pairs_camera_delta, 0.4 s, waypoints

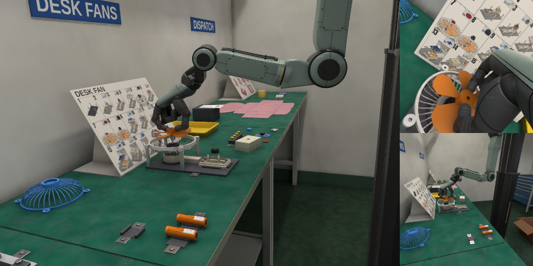R -90 -4 1017, 6 97 25, -92 -5 40, 12, tips 22 34 128, 23 78 130, 8 53 78, -13 50 70. Base. Camera 1156, -6 -97 -25

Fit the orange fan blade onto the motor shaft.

position x=+0 y=+8 z=+2 rotation rx=-0.2 ry=+0.3 rz=+0.4 grip=-4 thumb thumb_x=+0 thumb_y=+2 thumb_z=-1 index index_x=+0 index_y=-4 index_z=-1 middle middle_x=+0 middle_y=+0 middle_z=+0 ring ring_x=+0 ring_y=+0 ring_z=+0 | base forward=+0 left=+0 turn_left=+0.0
